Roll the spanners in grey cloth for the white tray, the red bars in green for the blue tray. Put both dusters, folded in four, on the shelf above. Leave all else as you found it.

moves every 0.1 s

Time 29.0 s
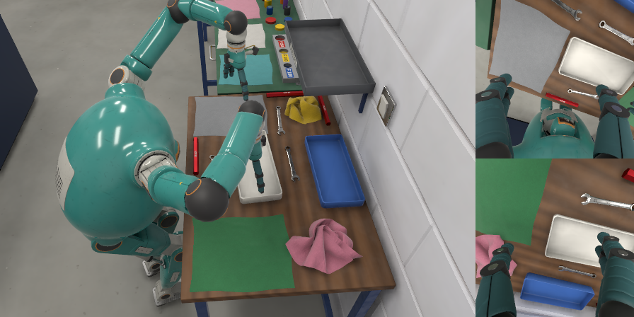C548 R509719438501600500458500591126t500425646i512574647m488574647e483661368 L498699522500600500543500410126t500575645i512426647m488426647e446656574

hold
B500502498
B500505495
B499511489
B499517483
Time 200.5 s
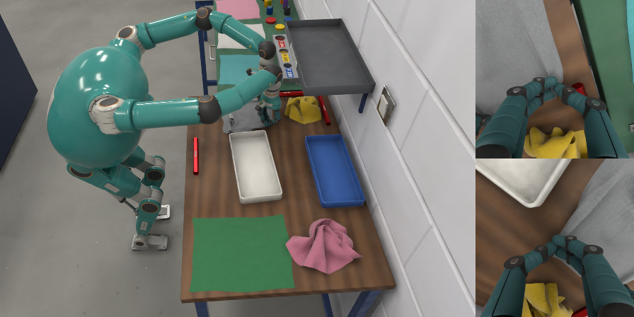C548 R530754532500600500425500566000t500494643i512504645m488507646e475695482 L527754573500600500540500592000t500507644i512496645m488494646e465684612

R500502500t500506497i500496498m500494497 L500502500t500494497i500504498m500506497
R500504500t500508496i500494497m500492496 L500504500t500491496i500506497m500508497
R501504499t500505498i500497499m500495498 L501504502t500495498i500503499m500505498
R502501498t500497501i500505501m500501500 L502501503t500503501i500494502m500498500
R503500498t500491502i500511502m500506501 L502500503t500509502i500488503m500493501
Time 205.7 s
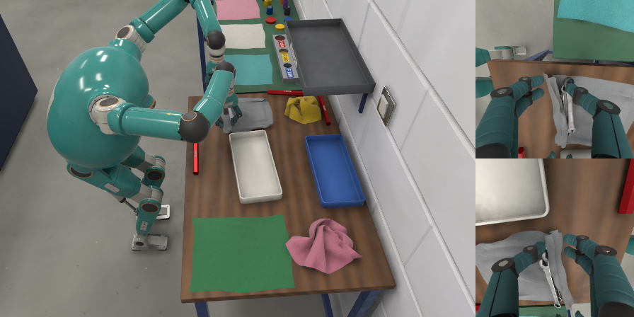C548 R489747524499600500400499493027t500477646i512521647m488522647e466688453 L478747578500600500600500507035t500527645i512475647m488475647e447669643

R506503501500500501500m500499500 L508505497t500504500i500496500m500496500
R506504501500500501500m500499500 L508504497i500497500
R506505501500500501500i500499500 L508504498t500505500i500495500m500495500
R506505500500500501500 L507505498t500503500
R504505500500500501500 L505506498t500503500m500497500
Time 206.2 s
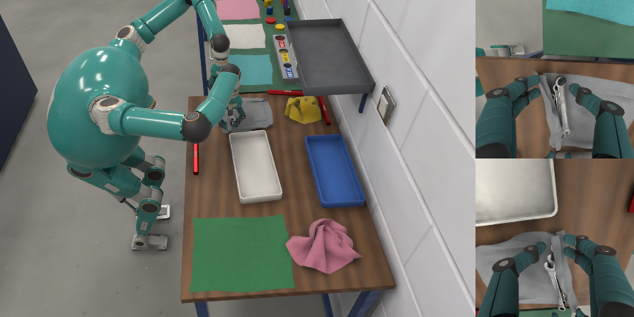C548 R492749525497600500400497493025t500478645i512521647m488521647e468690455 L482749576500600500600500507046t500532646i512469647m488469647e450671641

R503505500 L503506498
R502505501 L502506499
R501506501 L501506500
R500506500 L500506500
R500506499 L500506500
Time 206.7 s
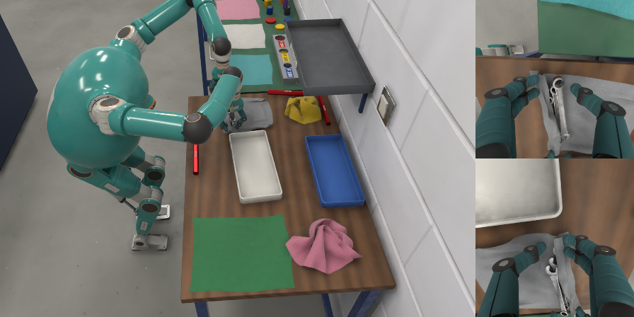C548 R493752525497600500400497493025t500478645i512520646m488521647e468691455 L483752576500600500600500507048t500533645i512468647m488468647e451673640

R500506499 L500506500
R500507500 L500507500
R500507500 L500507500
R500507500 L500506500
hold
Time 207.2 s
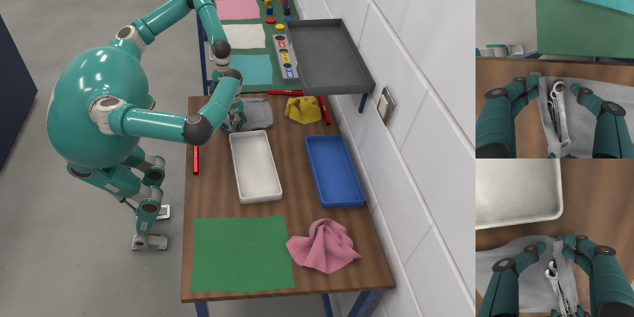C548 R492754525497600500400497493024t500478645i512520646m488519646e468693455 L483755576500600500600500507048t500533645i512468647m488468647e452674640

Rm500503501 Li500499500m500499500
Rm500504502
Rm500505502
Rm500506503 Lm500498500
Rt500498500i500503500m500509503 Lt500502500i500496500m500496500
R499504500499500502500m500510503 L499502500
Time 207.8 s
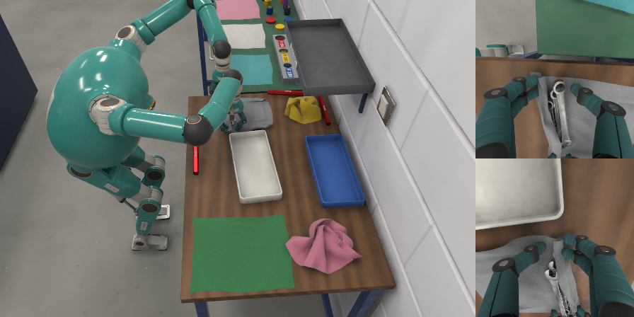C548 R493754525496600500400497493024t500478645i512520646m488517645e468693455 L483755576500600500600500507048t500533645i512468646m488468646e452674640

R498504499499500504500t500496500i500504500m500514503 L498502500t500504500i500494500m500494500
R496503499i500504500m500515503 L498502500i500493500m500493500
R496502499t500495500i500504500m500513502 L497502500t500504500i500492501m500492501
R496502500499500499500t500493500i500504500m500514501 L497502500t500504500i500492501m500492501
R496503500500500498500t500492501i500503500m500514501e499497499 L497502500t500505500i500492501m500492501
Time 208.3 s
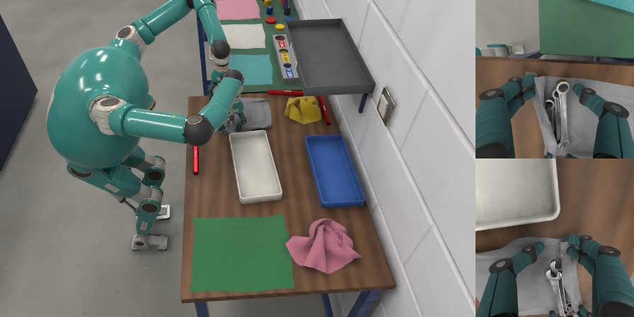C548 R491755525494600500400494494036t500474645i512527647m488528647e468693455 L482756576500600500600500507061t500539645i512461646m488461646e452674640

R495503499500499498500t500490501i500504500m500514501e498495497 L497502501i500492500m500492500
R495503499500499498500t500490501i500505500m500514501e498498496 L496503501t500505500i500492500m500492500
R496503499500500498500t500489500i500505500m500514500 L496502500i500493500m500493500
R496504499t500490500i500505500m500514500 L497502500t500505500i500492500m500492500
R496504499499500499500t500492500i500505500m500512500 L498502500
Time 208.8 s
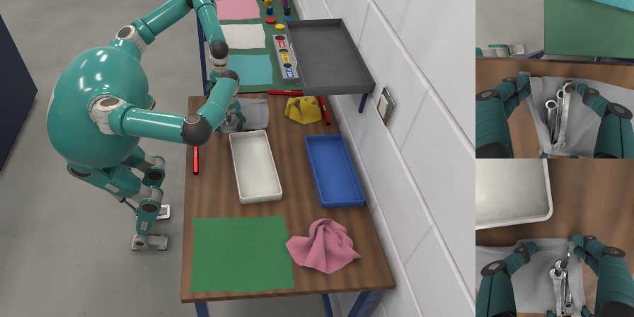C548 R490755525497600501400497493057t500461645i512533647m488538646e468692454 L480756576500600500600500507076t500545645i512452646m488452646e452674640

R496503500t500491500i500506500m500513500 L497502500t500504500i500494500m500494500
R496503500499500499500 L497502500t500503500
R496503499t500496499 L497502501t500503500i500498500m500498500
R497503499500499499500t500504500i500496500m500498501
Rt500516499i500488499m500487500 Lt500496500i500502500m500502500
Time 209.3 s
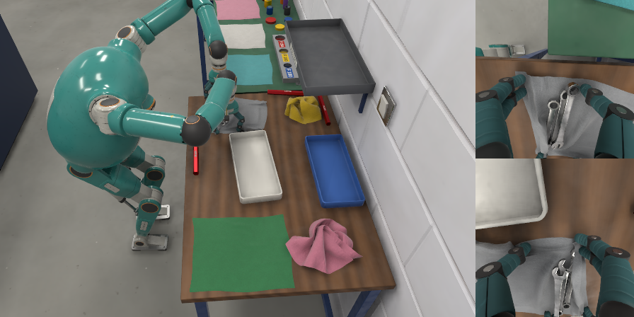C548 R488755525498600500400498494072t500453645i512538647m488546646e467692453 L479756576500600500600500507085t500549645i512447646m488447646e451674641

Rt500526496i500481496m500479498 Lt500490500i500508501m500508501
Rt500526494i500481495m500477497 Lt500483499i500513501m500513501
Rt500516496i500486497m500482498 Lt500483498i500514500m500514500
Rt500505500i500493500m500490500 Lt500489499m500511500
Rt500499503i500497502 Lt500491499i500512499m500512499
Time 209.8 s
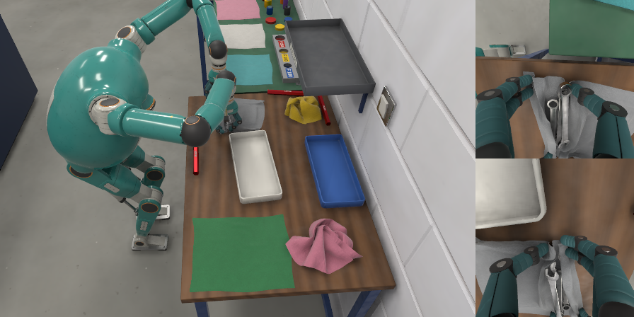C548 R488755525498600500400498493020t500482641i512516643m488523644e467692453 L479756576499600500600501507055t500532644i512459646m488459646e451673641

Rt500496503i500500502m500499501
Rt500497502i500500502m500499501 Lt500497500
Lt500498500i500504500m500505500
Rt500498501i500501501m500500501 Lt500500501
Rt500498501 Lm500502501
Rt500498501 Li500501501
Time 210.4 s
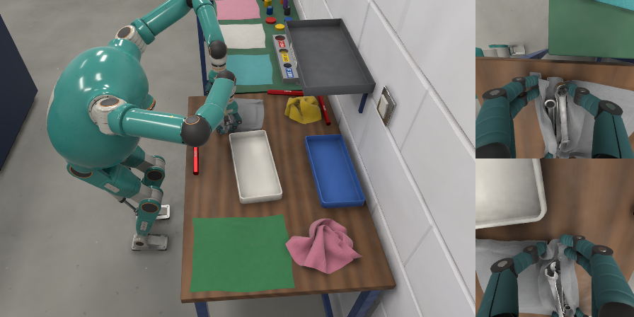C548 R488755525498600500400498493024t500478644i512516646m488522645e467692453 L479756576500600500600500507042t500527645i512468646m488468646e451673641

Rt500498501i500501501m500501502
hold
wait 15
R500498500 L501497500
R500493500 L500492500t500501500
R499489499t500496501i500505501m500504501 L499488500t500505500i500496500m500496500e495491501
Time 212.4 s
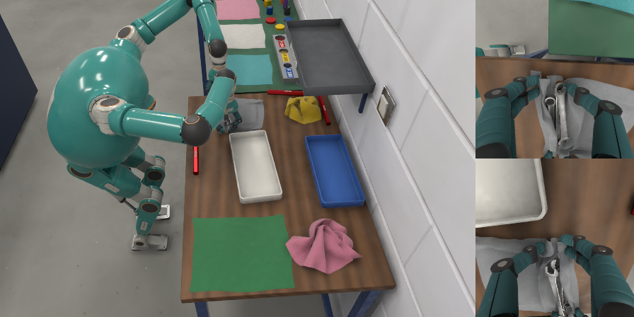C548 R488753525498600500400498493026t500476645i512517646m488523647e467691453 L479753576500600500600500507042t500528645i512468647m488469647e451673641

R497488499t500497500i500506500m500502500 L496488501i500499500m500498500
R494489498t500489500i500516500m500511500 L494489501t500514500i500490500m500490500
R493490498500500499500t500498500i500507500m500502500 L493491501t500506500i500498500m500498500
R492492497t500493500i500511500m500508500 L491491501t500509500i500493500m500493500
R492493497t500498500i500504500m500503500 L490491501t500502500i500499500m500499500
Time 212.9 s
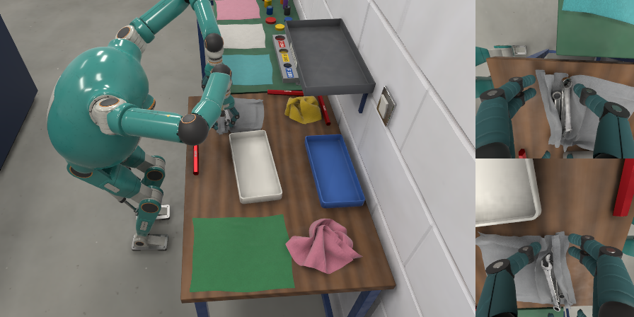C548 R484748523500600500400500493045t500468645i512530647m488530647e466688451 L475748576500600500600500507061t500540645i512461647m488461647e448669642

R492493497 L491492501
R493493498 L493493501
R496496499 L496495501
R499498500500500499500
R500500500
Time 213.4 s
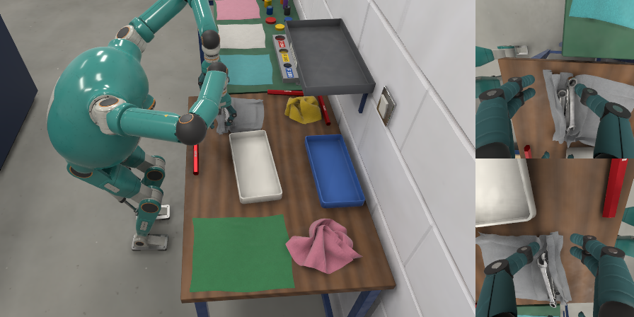C548 R482745523500600500400500493047t500467645i512532647m488532647e465687450 L473745577500600500600500507062t500540645i512461647m488461647e446668644

L500501500
hold
hold
R502500503500499495500t500497500i500502500m500502500 L502501498501498495500
R505501506501499489500t500496500i500504500m500504500 L504502497502495489500i500499500m500499500
R506501507502498486500t500496500i500504500e498493499 L505502496502494486500
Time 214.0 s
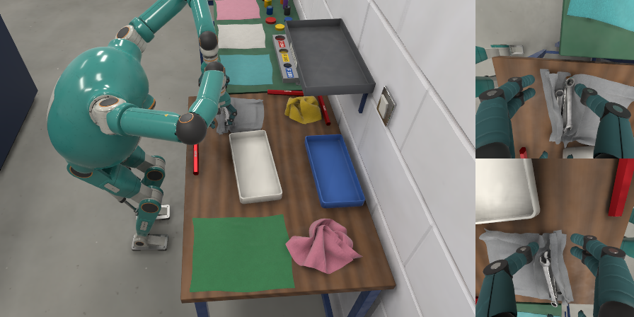C548 R483745524508600501401508492051t500465645i512533647m488534647e465686450 L474746576508600502599492510062t500540645i512461647m488461647e446666643

R506502506502498486500t500497500i500504500m500503500e498494499 L506502496502493485500t500501500
R506502506501498486500t500496500i500504500m500504500 L506503496502493485500
R506503506501498486500t500496500i500504500 L505504497502494486500
R505503505501498488500t500496500m500504500 L505504497502495488500e504493486
R503506503501499491500i500502500 L503506498502496491500
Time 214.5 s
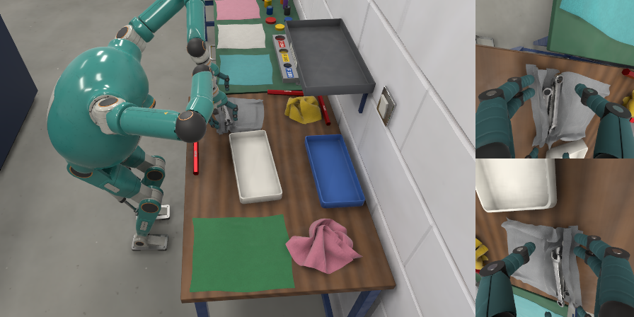C548 R487746527533594503406533489061t500460645i512539647m488538647e465685451 L477747574533594508592467521063t500541645i512461647m488460647e447663637

R502508502501499495500t500499500 L502507498
R501510501i500501500 L501510500
R500510501 L501510500
R500509500 L500509500
R500506499 L500505500
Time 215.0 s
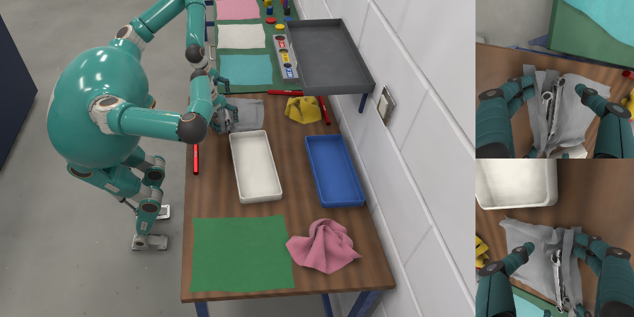C548 R488750528537593505408538489062t500459645i512539647m488538646e465687451 L478752574536593509590463522063t500541645i512461647m488460647e450664635

hold
Rm500505501 Li500499500
Rm500506501 Lm500498500
R500504499m500507501 L500501500i500498500
R497504499m500508501 L497501500
R492504498m500509502 L493501499
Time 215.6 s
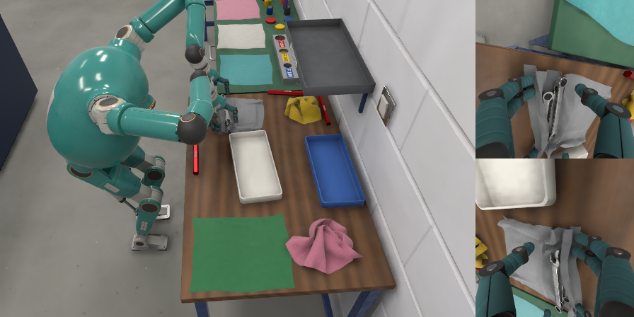C548 R487751528537593505408537489061t500459645i512540647m488535645e465687451 L477752574536593509590463522062t500541645i512461646m488461646e450665635

R489503497m500511502 L491501499m500497500
R488503497m500512502 L490501498500500499500i500497501m500497501
R489501497m500503500 L490501498m500496501
R489501498 L490501499500500500500
R489501498 L490502499i500496500e499496497
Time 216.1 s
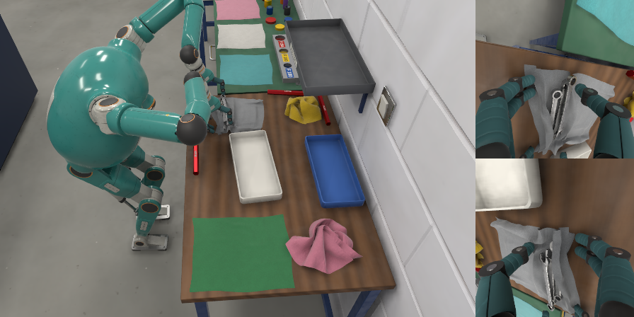C548 R481751527537593505408537489063t500459645i512539647m488540647e465687450 L472752573537593509590462522062t500541645i512462647m488461647e450664634

R489500498 L491502499i500495500
R493500498 L494502500m500495500
hold
Li500495500
Lm500495501
R500500500 Lm500495501
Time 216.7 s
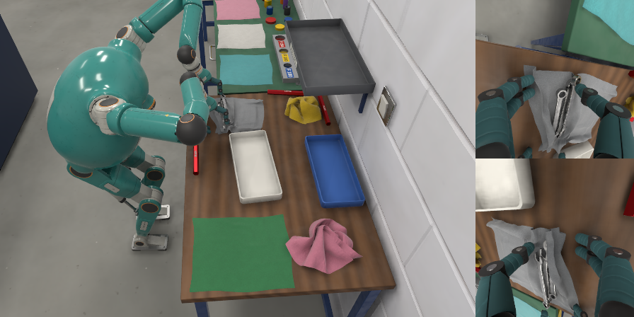C548 R478751526537593504408537489064t500459645i512540647m488541647e465687450 L470752572536593509590463522063t500541645i512460646m488461646e449663633

R500495502m500502500 Li500495501
R500489504 Lm500494501
R502488511500497500500m500499500
R503490519500494500500m500498500
R505494528500491500500
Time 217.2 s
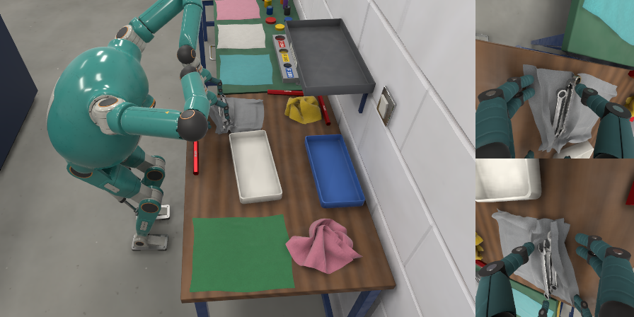C548 R479747530537593505408537486064t500459645i512540647m488542647e466685454 L470752572536593509590463522064t500541645i512460647m488460647e449663634

R505498534500489500500m500498500e510498527
R505500533500490500500
R504500527500491500500 Lm500494500
R503504519501494500500
R502507511501496499500
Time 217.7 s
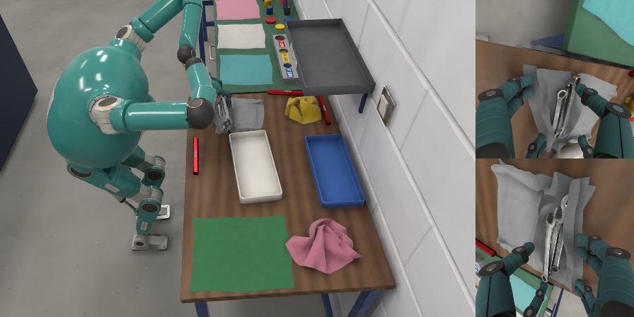C548 R481746546535593511412537470063t500459645i512540647m488540647e470686466 L470752572536593509590463522064t500541645i512460647m488460647e449663633

R501510505
R500510501 Li500496500
R497509499500501500500 Lm500495500
R494506498500502500500
R492503497500503500500
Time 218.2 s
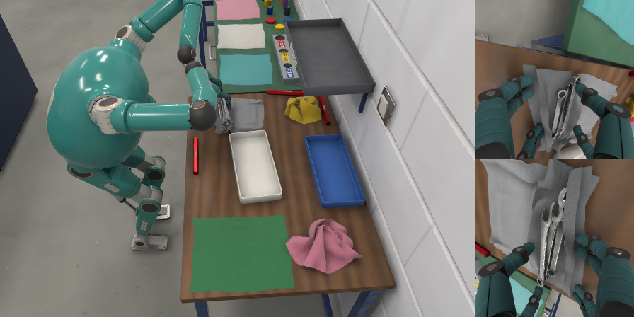C548 R480751547536593512413538470063t500459645i512539647m488539647e471688467 L470752572536593509590463522064t500541645i512460647m488460646e449663634

R490501496500504500500
R489501496500504500500m500502500
R489501496500504500500i500502500
R489501496500504500500
R490501496500504500500m500503500
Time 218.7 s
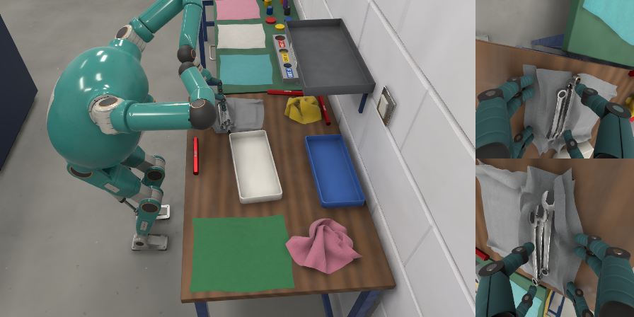C548 R475751545537593510411538475062t500459645i512539647m488538647e471688468 L470752572536593509590463522064t500541645i512460646m488460646e449663634

R490501496500504500500i500503500
R490501497500504500500 Li500497500
R494501498i500503500m500504500 Lm500496501
R498501499i500503500
Ri500503500 Li500497501
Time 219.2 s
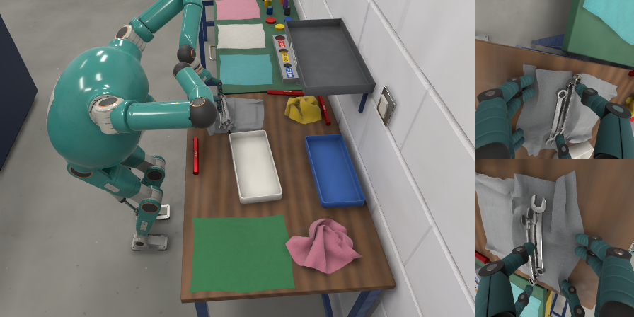C548 R471751544537592508410538481063t500459645i512540646m488540646e472687469 L470752572536593509590463522064t500541645i512460647m488460647e449663634

hold
hold
R500496500i500503501 L500497500
R500491499 L500491501
R501488499i500500501m500501500 L501487501i500499500m500498500
R501489498i500497500m500498500 L501487501500501500500t500499500i500503499m500503499
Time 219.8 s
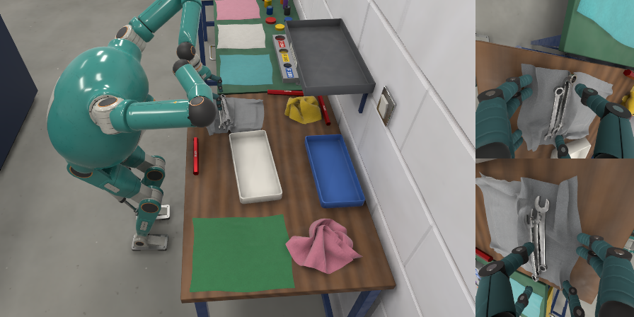C548 R471748544537593508410538481066t500459645i512542647m488542646e471685468 L470748573536593509590463522067t500541645i512457647m488456647e448661635

R502493497499500501500t500504500m500497500 L502491502500506500500t500495500m500503499
R502496497t500501500m500497500 L502495502500512499500t500499500
R502498497500499501500t500504500i500498499m500497500 L502497502499516499500t500497500i500503500m500502500
R501499496500498501500t500508499i500494499m500494500 L502498503499518499500t500493500i500506500m500506500e490503519
R502500495500498502500t500502500i500499500m500499500 L503499503499518499500t500499500i500501500m500501500
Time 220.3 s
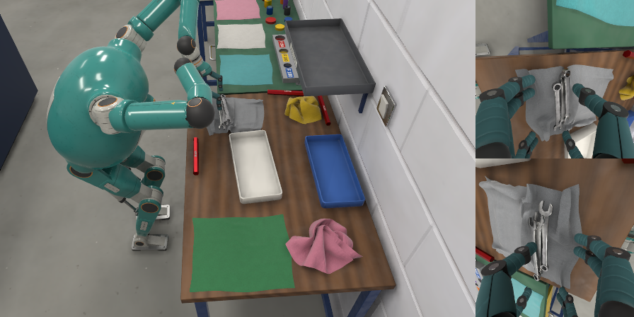C548 R472746542535593508409536479054t500465645i512537646m488537646e470684465 L471745574539592498592461499056t500535645i512463646m488462647e444662642

R502501495t500499500 L503499502499518499500t500496500i500504500m500504500
R502501495499499501500i500500501m500501500 L503499503499518499500t500503500i500499500m500501500
R502500495499499501500i500498500m500499500 L503498503499518499500t500502500i500501500m500502500
R502500494500499501500i500498500 L503499503499518499500
R502501494500498501500i500500499m500500501 L504499503499518499500t500500501m500501500
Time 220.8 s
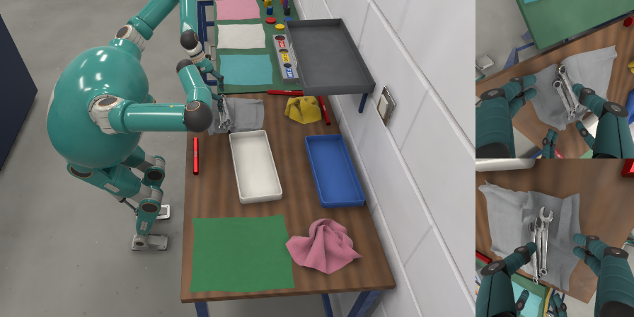C548 R473746539533594509409534476056t500463645i512536647m488537646e469685461 L473745575537591484586459469056t500537645i512464647m488463647e438666653

R502501495499498501500t500504500i500497500m500497500 L504499503500517499500t500499500i500501500m500502500e488503515
R502501495499499502500t500502500i500498500 L504499503500517499500t500499500m500501500
R502501495500499502500t500505500i500496500m500496500 L504499503499518499500t500496499i500503500m500503500
R502501495500499501500t500501500i500499500m500498500 L504499503499518500500t500499500
R502501495500499501500 L504499503499518499500t500496500i500503500m500503500
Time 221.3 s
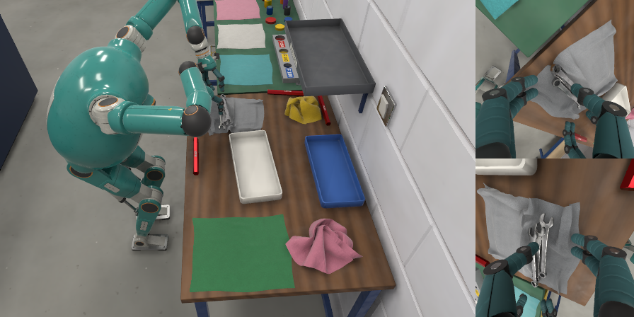C548 R474747536530595509409532474050t500466645i512533647m488534647e468685458 L475744576532591472572458445051t500534645i512466647m488466647e432669660

R502500495500498501500t500501500i500499500 L504499503499518499500t500499500
R502500494499498501500t500500501m500499500 L504499503499518499500t500497500i500503500m500503500
R502501494499499501500t500501500 L504499503499518499500t500499500i500501500m500501500
R503501495500499501500t500504499i500497499m500496499 L504499503499518499500t500501500m500501500e496503504
R503501495500499501500t500501500i500499500m500499500e496496494 L504499503500518499500t500499500i500501500
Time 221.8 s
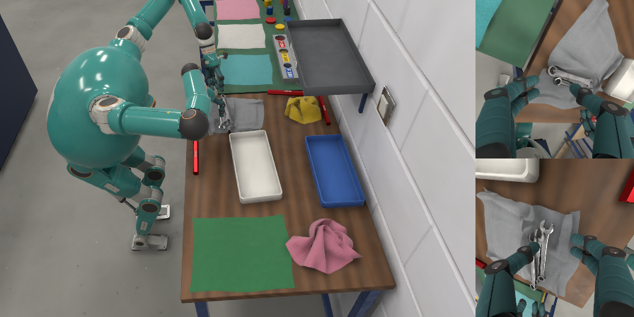C548 R475747533528596509409529471046t500468645i512532646m488532646e466686454 L477744578521589461547455424047t500532645i512468647m488468647e429673664

R502500495500499501500t500504500i500497500m500497500e496496494 L504499502500518499500t500500501m500501500
R502500495499498501500t500499500i500500501m500501500e498501494 L503500503499518499500t500499500
R502501495499498502500t500504500i500497500m500497500e498501494 L504500503499518499500t500496499i500503499m500504499
R502501495t500501500i500499500m500499500e498501495 L504500502499518499500t500499500i500501500m500501500
R501502495500499501500t500500501e498503495 L503501502499518499500t500496500i500503500m500503500
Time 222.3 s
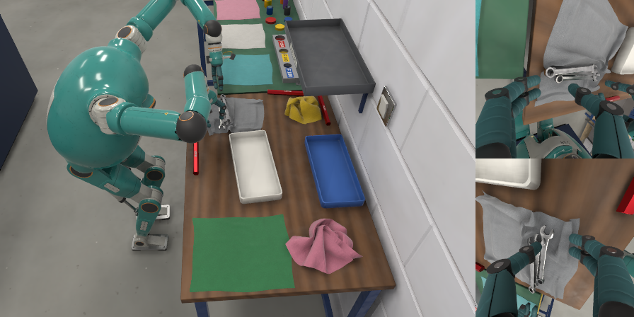C548 R476747530526596509409527469042t500471645i512530647m488530646e465685451 L479743579510589455522454414043t500530645i512470646m488470646e430675665

R501502495500498501500t500499500i500499500m500499500e497501495 L503501502500518499500t500501500i500499500m500499500
R502504496e498502496 L504503502500514499500i500501500m500501500
R502505497 L504505502500508499500t500501500
R501507498 L503508501500504499500
R500510499 L502512501
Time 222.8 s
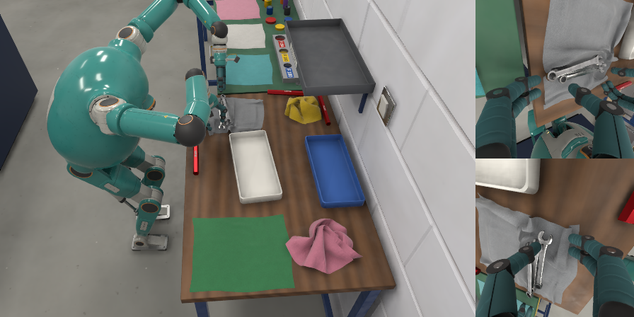C548 R477750528525596509409526467042t500470645i512529647m488529646e464687449 L480746580502588453502453412042t500530645i512471646m488471646e433678664

R500510500 L502513501
R500509500 L502512500
R499506500 L501507500
hold
R500501500 L500500500
hold
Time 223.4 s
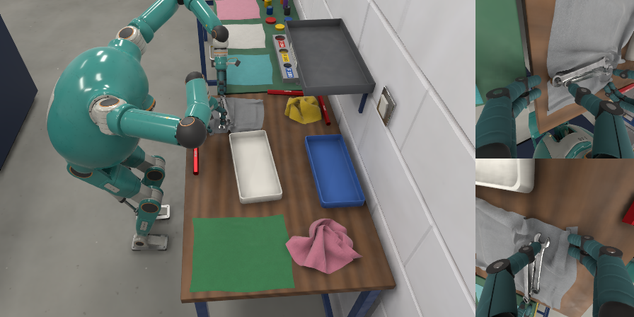C548 R476753528525596509409526467041t500470645i512528646m488529646e465689449 L481750580502589453503453412042t500530645i512471646m488471646e434680664

R500501500i500502500 L500500499
R498501499i500502501 L501500496
R496502499 L502500492
R494502498500501500500m500501501 L503500490
R493501497500502501500i500503501m500502501 L503500489
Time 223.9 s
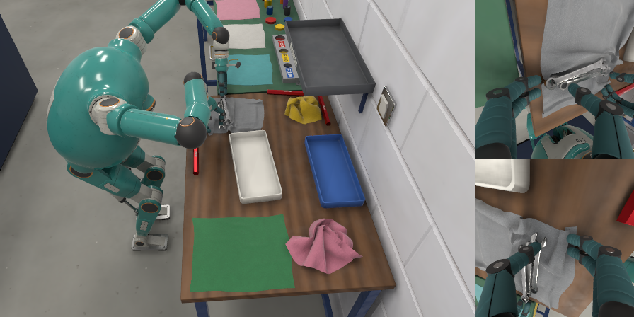C548 R475753528525597509409526468039t500470645i512526646m488527646e465689449 L482750577502589454503454411042t500530645i512471646m488471646e436680662

R493501497500504500500i500505501 L502500490
R494501497500505500500m500503501 L501499491
R494501497500505500500i500505501 L501500492
R493502496500505500500m500504501 L501500492
R493502496500505500500 L501500492
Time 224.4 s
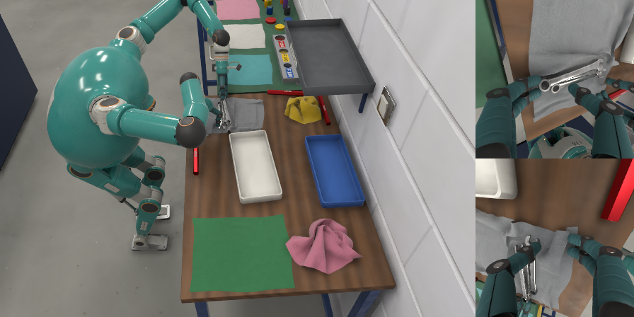C548 R471753526525597507407526476040t500470645i512528646m488527646e464689448 L482750572502589454503453412042t500530645i512471646m488471646e440680659

R493502496500506500500i500505501 L501500492
R494502497499506500500m500505501 L501500492
R494502497499505500500 L501500492
Ri500505501 L500500495
Ri500505501m500505501 L500500498
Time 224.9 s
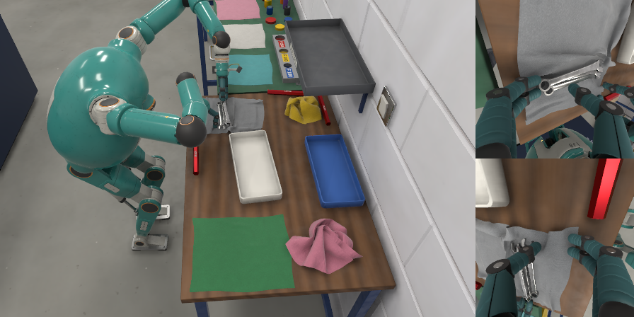C548 R469753525526597504405526483041t500470645i512528646m488528647e465688449 L483750568502589454503454411042t500530645i512471646m488471646e442680656

R499502499
Ri500505501m500506501
L500500501
L500497504
L499493507e494496504
L497488507e492492504
L495485505
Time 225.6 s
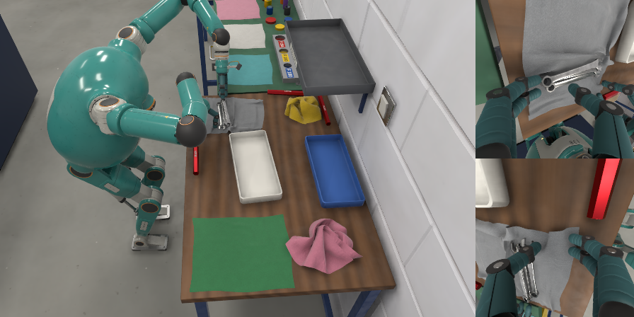C548 R469753525526597504405526483042t500470645i512529647m488529647e464688449 L482747571502588453503453412042t500530645i512471646m488471646e440678658

L495488503500498501500
L495493502500494501500
L495497501501489501500t500496500i500503500m500503500
L495499501501485501500t500499500i500502500m500502500
L495500500501482502500t500496499i500503499m500503499
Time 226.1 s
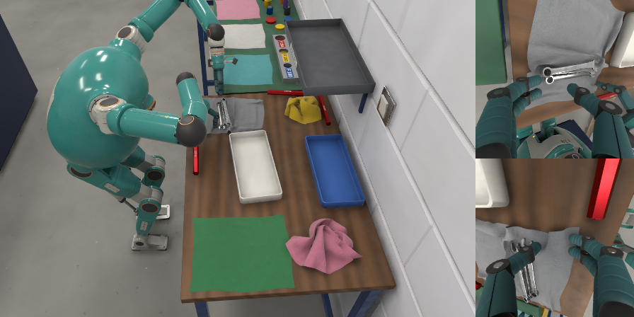C548 R469753525526597504405526483042t500470645i512530647m488529647e464688449 L480743572508589455517454413038t500528645i512473646m488473646e436675660

L495501500501482502500t500500501i500501500m500501500
L495501500501482501500t500500501
Ri500503501 L494502500502482502500i500499501m500499501
L494502500502482502500i500500501m500501501e499489495
L495502500501482502500t500498499m500499500e499489494
